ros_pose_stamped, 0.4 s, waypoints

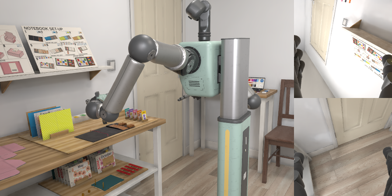R 386 -499 891, 78 -35 -53, -41 -91 -1, 126, tips 0 -76 145, 23 103 129, 0 74 147, -23 101 131. L 400 414 1048, 57 -82 1, 81 56 -15, 126, tips 0 76 145, 23 -74 147, 0 -74 147, -23 -74 147. Base. Camera -530 1418 1300, 55 -82 -19, -83 -55 -3
right_pose: {position: {x: 0.3861, y: -0.4991, z: 0.8911}, orientation: {x: 0.853, y: -0.186, z: 0.476, w: 0.101}}
right_gripper: {position: 0.1261}
right_thumb: {thumb_x: 0.0000, thumb_y: -0.0755, thumb_z: 0.1450}
right_index: {index_x: 0.0230, index_y: 0.1027, index_z: 0.1292}
right_middle: {middle_x: 0.0000, middle_y: 0.0737, middle_z: 0.1467}
right_ring: {ring_x: -0.0230, ring_y: 0.1008, ring_z: 0.1308}
left_pose: {position: {x: 0.4003, y: 0.4142, z: 1.0484}, orientation: {x: 0.278, y: 0.648, z: -0.377, w: 0.600}}
left_gripper: {position: 0.1261}
left_thumb: {thumb_x: 0.0000, thumb_y: 0.0757, thumb_z: 0.1449}
left_index: {index_x: 0.0230, index_y: -0.0740, index_z: 0.1466}
left_middle: {middle_x: 0.0000, middle_y: -0.0740, middle_z: 0.1466}
left_ring: {ring_x: -0.0230, ring_y: -0.0740, ring_z: 0.1466}
base: {forward: 0.0000, left: 0.0000, turn_left: 0.000}

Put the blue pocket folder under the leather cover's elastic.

right_pose: {position: {x: 0.3859, y: -0.4975, z: 0.8920}, orientation: {x: 0.853, y: -0.183, z: 0.478, w: 0.100}}
right_thumb: {thumb_x: 0.0000, thumb_y: -0.0753, thumb_z: 0.1451}
right_index: {index_x: 0.0230, index_y: 0.1019, index_z: 0.1302}
right_middle: {middle_x: 0.0000, middle_y: 0.0736, middle_z: 0.1468}
right_ring: {ring_x: -0.0230, ring_y: 0.1035, ring_z: 0.1281}
left_pose: {position: {x: 0.4002, y: 0.4150, z: 1.0481}, orientation: {x: 0.280, y: 0.643, z: -0.376, w: 0.605}}
base: {forward: -0.0081, left: 0.0452, turn_left: -0.052}
